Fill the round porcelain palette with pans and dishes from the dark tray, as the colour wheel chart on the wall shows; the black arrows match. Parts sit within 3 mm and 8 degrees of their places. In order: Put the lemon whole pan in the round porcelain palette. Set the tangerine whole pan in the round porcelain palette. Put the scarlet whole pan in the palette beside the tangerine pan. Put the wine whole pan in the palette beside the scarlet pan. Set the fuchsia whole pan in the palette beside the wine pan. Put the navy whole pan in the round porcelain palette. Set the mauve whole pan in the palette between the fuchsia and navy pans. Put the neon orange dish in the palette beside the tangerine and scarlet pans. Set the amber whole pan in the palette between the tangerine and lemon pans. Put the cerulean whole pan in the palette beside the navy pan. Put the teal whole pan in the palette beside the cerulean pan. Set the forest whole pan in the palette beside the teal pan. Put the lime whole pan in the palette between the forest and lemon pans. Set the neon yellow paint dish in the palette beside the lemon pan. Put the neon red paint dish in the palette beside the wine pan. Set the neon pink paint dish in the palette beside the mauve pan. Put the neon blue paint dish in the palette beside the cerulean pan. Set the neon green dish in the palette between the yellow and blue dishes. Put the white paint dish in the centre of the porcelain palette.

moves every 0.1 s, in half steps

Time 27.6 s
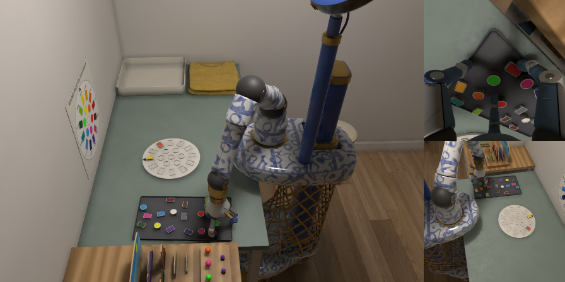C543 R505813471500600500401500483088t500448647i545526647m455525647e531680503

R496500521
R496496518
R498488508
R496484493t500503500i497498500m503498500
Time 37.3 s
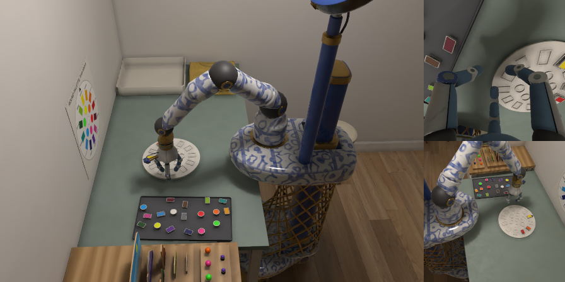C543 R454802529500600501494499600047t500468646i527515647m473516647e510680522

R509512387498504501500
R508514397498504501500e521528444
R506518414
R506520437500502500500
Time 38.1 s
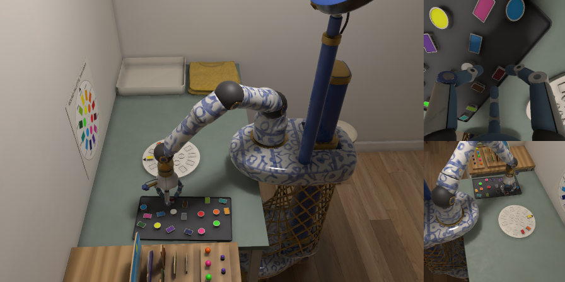C543 R456808499500600500497500600047t500468646i527515647m473516647e514688507

hold
hold
R502508503500502500500
R503520505
R503526505
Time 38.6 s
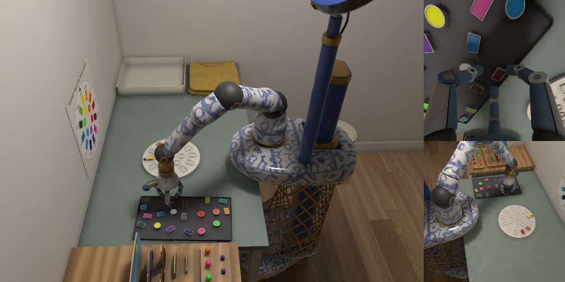C543 R457811500500600500498500600047t500468646i527515647m473516647e513689507

R502524503i499499500m501500500
R501516502t500505500i495497500m505497500
R500508500
R500504500i495497500m505497500
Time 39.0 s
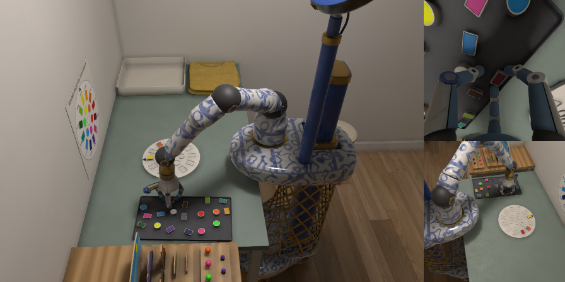C543 R457814500500600500498500600040t500472646i524514647m476514647e512691507

Rt500505500i495497500m505497500
Rt500505500i499500500m502499500
Rm500500499
Rt500505500m500501499
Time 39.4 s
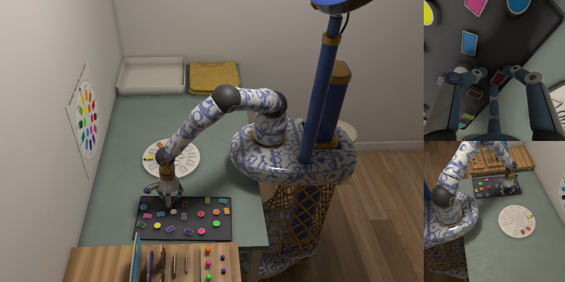C543 R457815500500600500498500600033t500477646i523512647m478512647e512691507

Rt500505500
Rt500505500
Rt500505500
Rt500505500
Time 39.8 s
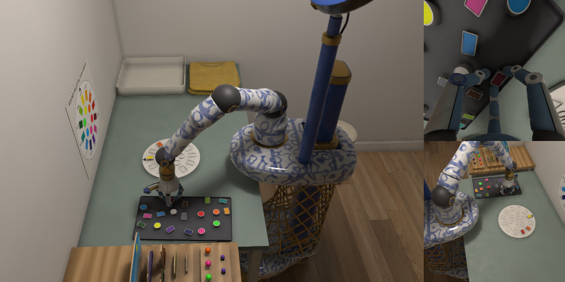C543 R457815500500600500498500600030t500483646i523513647m477513647e512691507

Rt500505500
Rt500505500
Rt500505500
Rt500505500
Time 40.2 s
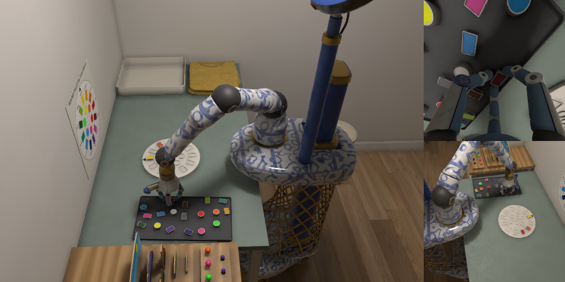C543 R457815500500600500498500600027t500488647i523513647m477513647e512691507

Rt500505500
Rt500505500
Rt500501499i496498498m503499499
Rt500503497i491495496m507496497
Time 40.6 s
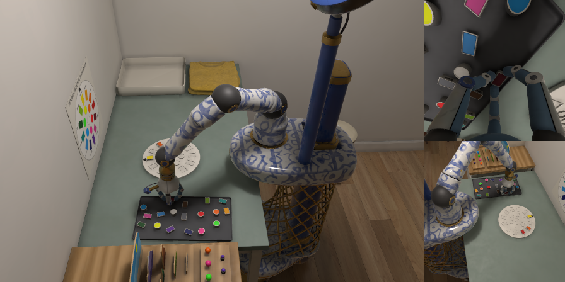C543 R457815500500600500498500600024t500493647i523513647m477513647e512691507

R500492500t500503497m508495497
R500480500t500504498
R502466515500492500500i493497498
R505456541500478500500m507497498
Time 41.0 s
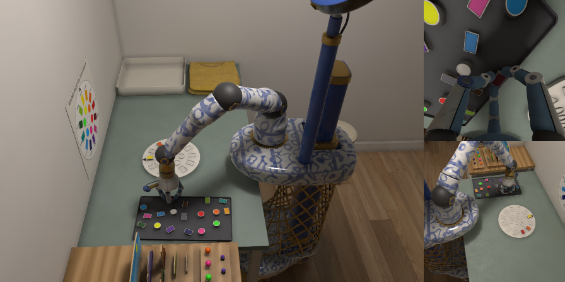C543 R457811501500600500496500600021t500493646i521511646m478512646e513689508

R505458570500468500500
R506468596502464499500
R508478611502462499500
R510482614501460497500
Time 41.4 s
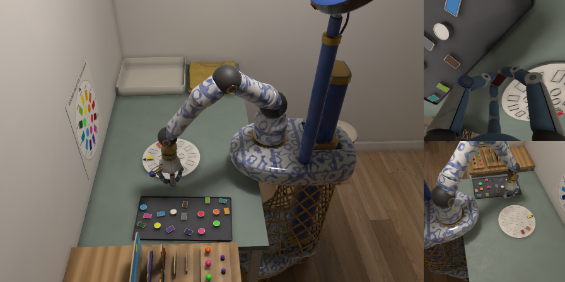C543 R459804520500600500471500596021t500494646i521512646m478512646e512679520

R510486614500460500500
R510490614500462500500
R510494614502462499500
R508496615502460499500
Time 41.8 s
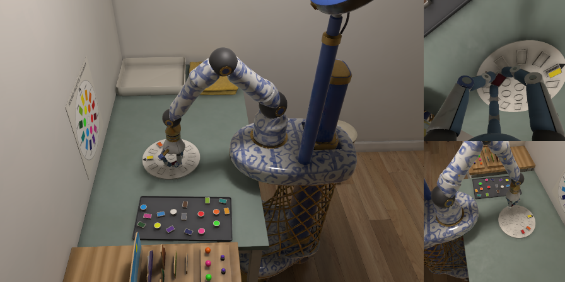C543 R461802541500600499448500586021t500494646i521512646m478512646e509673537

R510498614502460499500
R508500615502462499500
R509506612502462499500
R509510612500460500500i492497497m508498497
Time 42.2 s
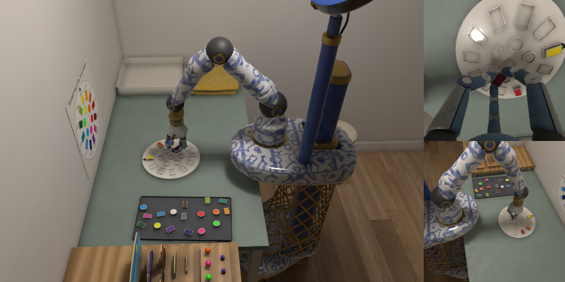C543 R463802568500600500424500565021t500494646i521512646m478512646e506672553

R508514603500460500500
R506518588501462502500
R504522560503468501500
R504524532502480499500
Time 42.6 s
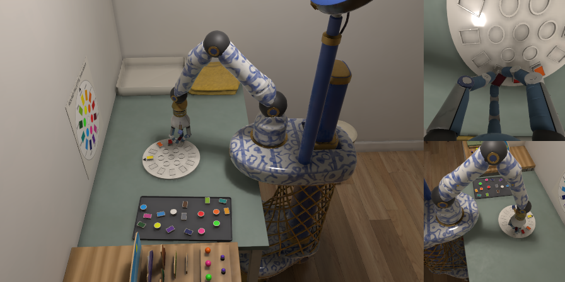C543 R465806586500600500409500542021t500494646i521512646m478512646e504674567

R501518511500490500500
R499508503
hold
hold
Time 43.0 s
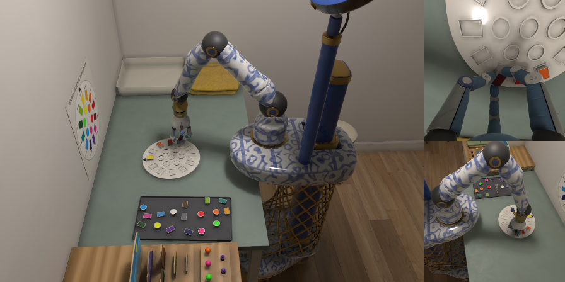C543 R465808587500600500407500538021t500494646i521512646m478512646e503676569

R499502498
R499510498500504500500
R499518498502506499500
R499518498
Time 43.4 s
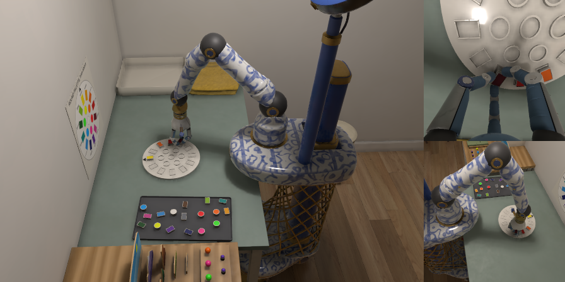C543 R465811587501600500408500540021t500494646i521512646m478512646e501677568

R499512498500502500500t500502499i494498498m506497498
R500508500t500501500i498499500m502499500
Rt500499500i501500500m499500500
R500502500t500499500i501501500m499501500
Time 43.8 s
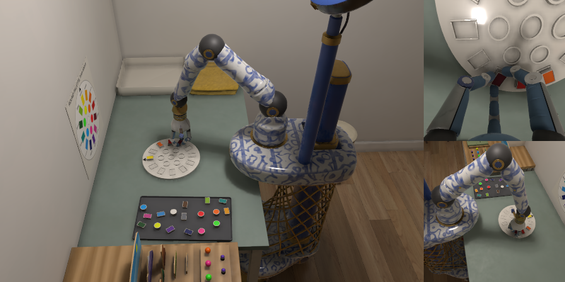C543 R464812587500600500409500541022t500493646i522512647m478512647e500678569

Rt500498500i502501500m498501500
Rt500497500i502502500m498502500
Rt500492500i506504500m495503500
Rt500481500i512508500m491506500
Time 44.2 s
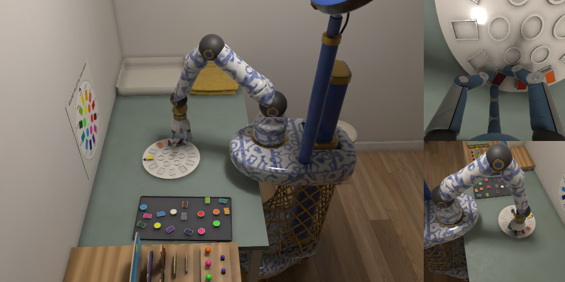C543 R465812587500600500409500541032t500487646i525514646m474515647e500678569

Rt500480500m491506500
Ri506504500m494503500
Rt500493500i500500501m499501500
R502498499t500496501i497498500m504498500
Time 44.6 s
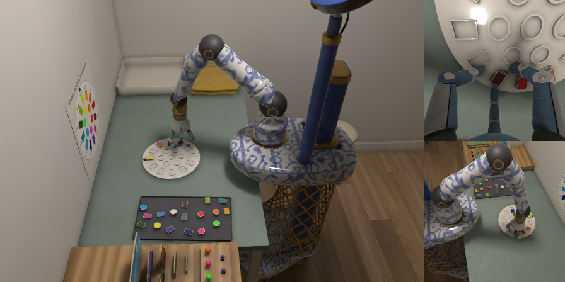C543 R465812587500600500409500541054t500470646i532519647m467519647e500678569

R500486500i496498500
R497474495500502500500i496497500m504497500
R492466474500508500500t500502499i497498499m502498499
R487464448500514500500t500506498i494497498m505497498
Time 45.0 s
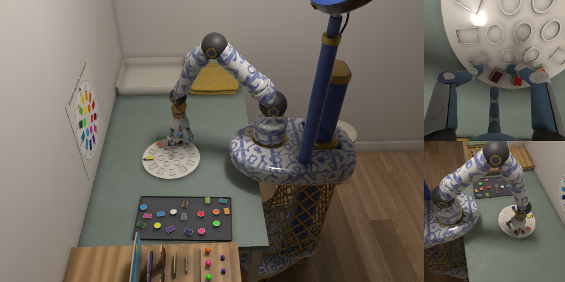C543 R464807584500600500410500544048t500469646i528516646m472516646e502676566

R480472420500516500500t500505500i496498500m504498500
R473480403500518500500
R470488395500520500500t500502501i498499501m502499501
R471490392500520500500i497498500m503498500
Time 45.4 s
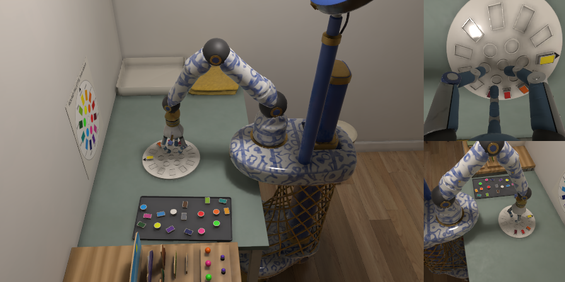C543 R458803563500600501417500556039t500474647i524514646m475514646e504674552

R471492392498518501500t500502499
R471496392498518501500t500505498i494496498m506496498
R472498394498520501500t500501500i499500500m500500501
R472498394500520500500t500503500i496498499m503498499
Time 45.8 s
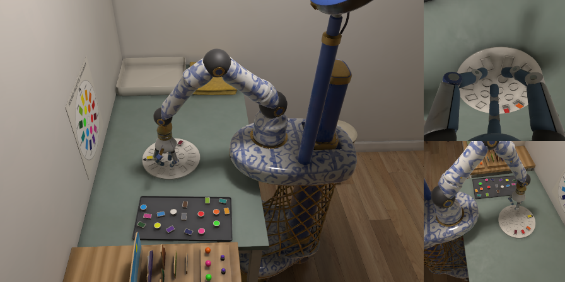C543 R451802541500600500426500567032t500477646i520512646m479512646e504677538

R472498394500518500500t500497501i502501501m498501501
R470502395498518501500t500498501i501501501m500500501
R469504393498518501500i502501501m499501501
R471504392498520501500
